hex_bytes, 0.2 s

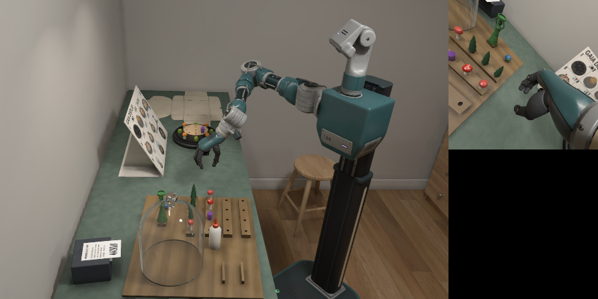R -19 834 1368, 0 100 1, -97 0 -26, 36, tips 15 21 125, 24 72 126, 7 72 125, -10 40 66, -22 39 59. Base. Camera 965, 3 49 87, 100 -6 0

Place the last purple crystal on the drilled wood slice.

ABD88C8298007FD70DA05800800800800800800800800800800800800800800800800800800
